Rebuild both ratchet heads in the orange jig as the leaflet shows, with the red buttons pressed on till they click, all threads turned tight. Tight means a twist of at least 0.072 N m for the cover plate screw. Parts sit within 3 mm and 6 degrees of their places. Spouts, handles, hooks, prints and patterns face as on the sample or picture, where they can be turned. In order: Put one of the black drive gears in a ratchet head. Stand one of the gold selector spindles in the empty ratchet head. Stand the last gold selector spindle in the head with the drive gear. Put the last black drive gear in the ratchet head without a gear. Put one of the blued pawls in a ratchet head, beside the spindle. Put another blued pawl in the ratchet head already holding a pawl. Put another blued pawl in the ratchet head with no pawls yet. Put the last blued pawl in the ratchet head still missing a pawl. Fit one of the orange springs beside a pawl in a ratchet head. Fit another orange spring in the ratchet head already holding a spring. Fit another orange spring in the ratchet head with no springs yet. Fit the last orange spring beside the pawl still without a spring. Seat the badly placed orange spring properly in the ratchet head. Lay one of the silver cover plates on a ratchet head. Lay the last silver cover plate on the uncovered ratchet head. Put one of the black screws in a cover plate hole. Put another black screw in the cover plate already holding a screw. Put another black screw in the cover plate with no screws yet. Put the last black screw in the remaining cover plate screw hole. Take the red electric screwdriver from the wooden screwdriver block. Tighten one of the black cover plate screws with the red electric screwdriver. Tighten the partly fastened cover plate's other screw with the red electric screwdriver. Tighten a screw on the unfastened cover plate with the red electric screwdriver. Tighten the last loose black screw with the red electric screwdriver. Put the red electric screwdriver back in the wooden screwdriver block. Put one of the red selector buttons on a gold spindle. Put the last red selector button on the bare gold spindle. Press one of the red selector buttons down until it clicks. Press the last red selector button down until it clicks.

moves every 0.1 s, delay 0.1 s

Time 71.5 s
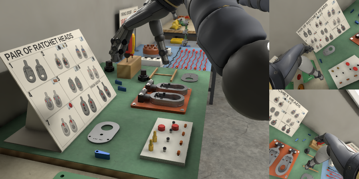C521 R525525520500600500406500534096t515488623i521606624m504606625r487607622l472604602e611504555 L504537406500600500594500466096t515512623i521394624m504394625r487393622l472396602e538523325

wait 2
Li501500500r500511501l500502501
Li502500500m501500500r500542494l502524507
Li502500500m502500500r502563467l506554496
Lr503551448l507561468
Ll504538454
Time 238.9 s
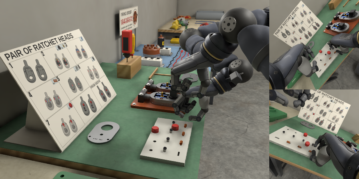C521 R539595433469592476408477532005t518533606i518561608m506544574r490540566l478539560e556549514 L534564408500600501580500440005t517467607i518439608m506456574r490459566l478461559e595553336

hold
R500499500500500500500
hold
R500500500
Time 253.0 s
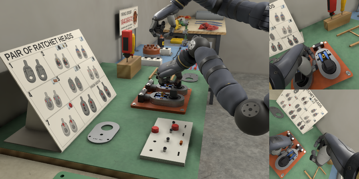C521 R527547518500600500400500495004t518533607i518561608m506544574r490540566l479539560e597518584 L532591500507594533596504471000t517464606i519445608m507456567r490458560l479460554e574573403

L500505502m500500498
L500501499500500500500t501498499i501502499m500501500
Lm500500501r500500501l500501501
Lm500500502
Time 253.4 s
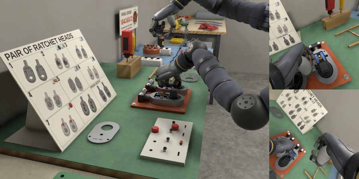C521 R527547518500600500400500495004t518533607i518561608m506544574r490540566l479539560e597518584 L532593501507594534596504471000t518464606i519445608m507456566r490458558l478459553e573572403

Lr500501502l501501502
L500501500e498497498
L500502500e497494497
L500503500e497494496
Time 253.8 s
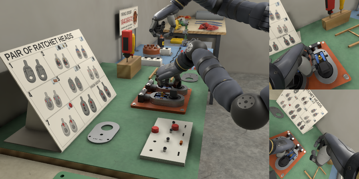C521 R527547518500600500400500495004t518533607i518561608m506544574r490540566l479539560e597518584 L532593502507594534596504471000t518464606i519445608m507456567r490459560l479460555e573571402

L500505499e497495496
L500504499
hold
L500501499
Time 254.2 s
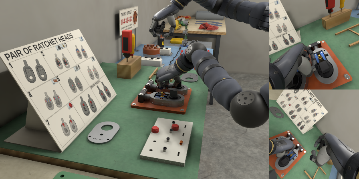C521 R527547518500600500400500495004t518533607i518561608m506544574r490540566l479539560e597518584 L532595501507594534596504471000t518464606i519445608m507456567r490459560l479460555e572570401

hold
L500500499
hold
hold
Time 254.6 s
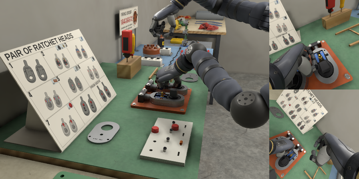C521 R527547518500600500400500495004t518533607i518561608m506544574r490540566l479539560e597517584 L532595501507594534596504471000t518464606i519445608m507456567r490459560l479460555e572570401

hold
Lt500499500
Lt501500500i500501500
Lt500502500i500498500
Lt500503501i500497500
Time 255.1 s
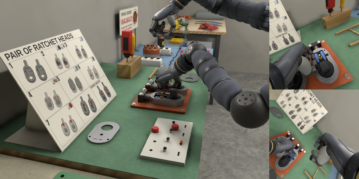C521 R527547518500600500400500495004t518533607i518561608m506544574r490540566l479539560e597517584 L532595501507594534596504471000t519464606i519445608m507456567r490459560l479460555e572570401

Lt499504500i499494500m500500501r500500501
Li499495500m500500502l500500501
hold
Lt500502500i500498500
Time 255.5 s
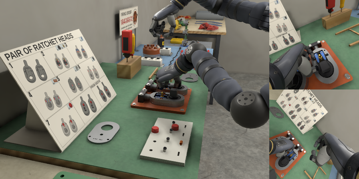C521 R527547518500600500400500495004t518533607i518561608m506544574r490540566l479539560e597517584 L532595501507594534596504471006t518468605i519439608m507456569r490459561l479460556e572570401

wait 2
Lt500501501
hold
L500499500
L500497500t500500501
L500494500
L500493500t500498500m500500502r500500502l500500502
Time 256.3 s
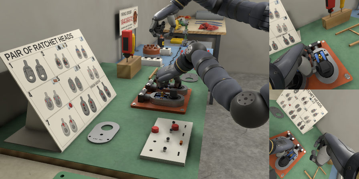C521 R527547518500600500400500495004t518533607i518561608m506544574r490540566l479539560e597518584 L532594501507594534596504471007t518469607i519438608m507456569r490459561l479460556e572569401

L502495499500501498500m500501504r500501503l500501502
L505497498499502495500r500501503l500501503
L506499497497503492500i499500500m500500503r500500502l500500502
L507500496497503491500r500500502e494489499
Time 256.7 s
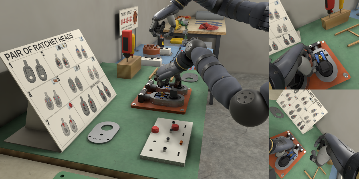C521 R527547518500600500400500495004t518533607i518561608m506544574r490540566l479539560e597517584 L533592500512594532595498469005t518467606i519438608m507457573r490460564l478461558e571568401

L506501497498502494500e493488497
L503504498499501497500e496492496
L501506499e498497498
L500507500
